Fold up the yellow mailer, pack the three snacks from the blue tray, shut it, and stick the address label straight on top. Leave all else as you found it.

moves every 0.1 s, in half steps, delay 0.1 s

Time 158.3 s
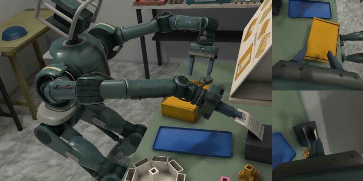C533 R567667451582542462538409482000e453623450 L547673530470583453415500553064e523643618

R453462577
R450472585500502500500e491462516
R449476586500504500500e496462523
R448484588500504500500e503468527
R448496588500506500500e509472533
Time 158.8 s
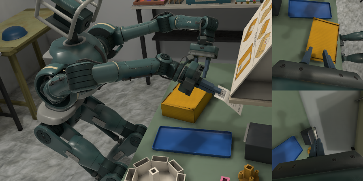C533 R554655471582542461538409481000e449613453 L547672530470583453415500553036e523643618

R448508585500506500500e520476539
R449520584499506502500e525482541
R447526583500506500500e531486547
R446528584500506500500e534490554
R448528585502508501500e536492562
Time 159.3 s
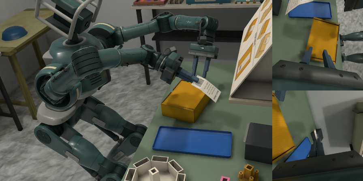C533 R539658495580542456537409480000e454607464 L547672530470583453415500553036e523643618

R450528582502508501500e536494566
R454532573500506500500 L499498502
R462534559 L498498503
R479524534
R495508509
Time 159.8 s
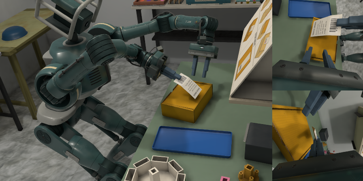C533 R526666517577542452535409478000e464606481 L547672531470583453415500553036e523643618

L500500500
hold
R500500500
hold
hold
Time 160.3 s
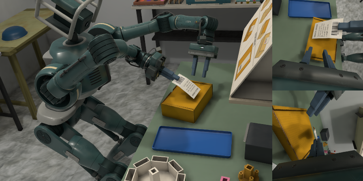C533 R525667518577542452536409477000e465607482 L547672531470583453415500553036e523643618

hold
R502500501
hold
hold
R499500502
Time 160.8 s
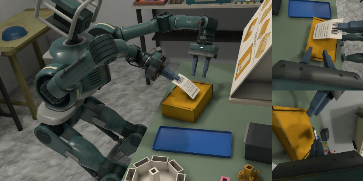C533 R526667518577542452536409477000e465607482 L547672531470583453415500553036e523643618

hold
hold
R501516498 L490506485
R499534497 L483512470
R495540502 L479516463
R489538508 L478512465
